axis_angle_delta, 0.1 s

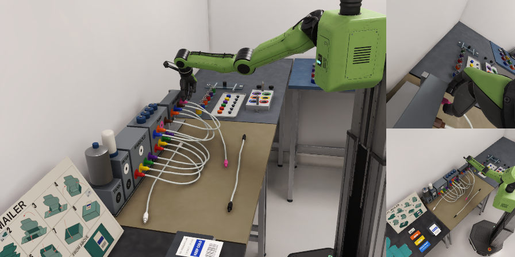R 528 -585 996, 16 15 -98, -48 -85 -21, 27, tips 16 26 124, 24 68 125, 6 67 125, -10 41 66. Base. Camera 726 1258 1720, -11 -89 -43, -99 15 -6

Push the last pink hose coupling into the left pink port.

position: -1.5 0.6 3.0; rotation: -0.46 0.83 0.31 3.2; gripper: 2.6; thumb: 0.0 0.0 0.0; index: 0.0 0.0 0.0; middle: 0.0 0.0 0.0; ring: 0.0 0.1 -0.1
base: 0.0 0.0 0.0
